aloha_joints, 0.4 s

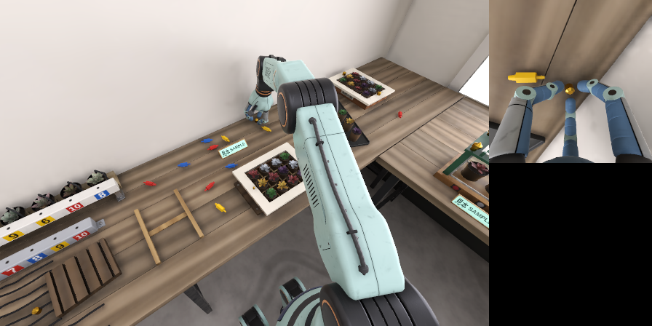R joints 23 59 45 10 57 -28, 657 -266 19, 20 1 -98, 98 1 20, 26, tips 0 -21 146, 18 11 147, -19 11 147. Torso joints 236. Base. Camera 39 171 657, 53 -33 -78, -52 -85 0
[0.403, 1.030, 0.791, 0.182, 0.987, -0.489, 0.19, 0.000, -0.021, 0.146, 0.018, 0.011, 0.147, -0.019, 0.011, 0.147, 0.236, 0.000, 0.000, 0.000]

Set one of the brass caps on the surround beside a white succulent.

[0.404, 1.031, 0.793, 0.183, 0.983, -0.490, 0.09, 0.000, -0.014, 0.146, 0.011, 0.007, 0.146, -0.012, 0.007, 0.146, 0.236, 0.000, 0.000, 0.000]
